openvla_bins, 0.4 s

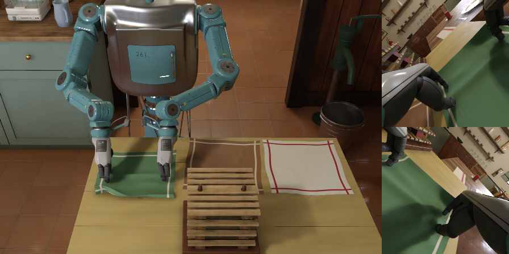R -283 164 1339, 0 78 62, 3 62 -78, 16, tips 15 25 124, 15 69 125, 6 43 74. L -90 161 1344, -1 78 62, -3 -62 78, 16, tips 15 -25 124, 15 -69 125, 7 -43 74. Base. Camera 1779, 0 -78 -62

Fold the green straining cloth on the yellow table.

128 128 128 128 128 128 26 128 132 128 128 124 128 128 128 128 128 128 128 128 128 128 28 128 124 128 128 131 128 128 128 128 128 128 128
